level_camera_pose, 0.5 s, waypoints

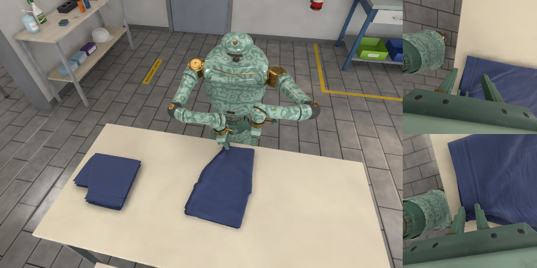R 124 1075 855, 31 95 -8, -24 0 -97, 22. L 257 985 824, 0 100 0, -24 0 -97, 55. Base. Camera 1106, -2 75 66, 100 3 0
R531769464531595492476500403022 L564746456500600500476500403055 B500500500

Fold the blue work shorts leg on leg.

R521769466531595493476500403022
